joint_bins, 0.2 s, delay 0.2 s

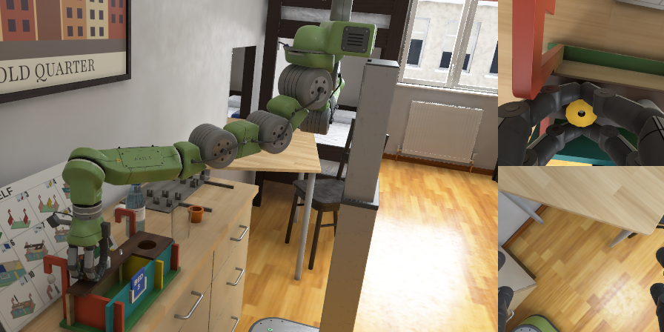R joints 91 -6 92 23 57 -112 85, 161 -720 226, 34 -28 -90, -71 -71 -5, 126, tips 18 -74 147, 18 74 147, -18 74 147, -18 -74 147. L joints 53 44 26 22 38 -114 83, 444 668 114, 1 -1 -100, 14 -99 1, 0, tips 19 5 146, 18 -6 146, -18 -4 145, -18 7 146. Torso joints 751. Base. Camera -92 1393 686, 24 -92 -32, -96 -28 9

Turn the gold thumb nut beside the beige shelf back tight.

128 128 128 128 128 128 128 255 128 128 128 128 128 128 128 128 128 128 128 128 128 129 127 127 128 128 128 29 128 131 129 128 126 129 128 126 128 128 130 129 128 128 128 128
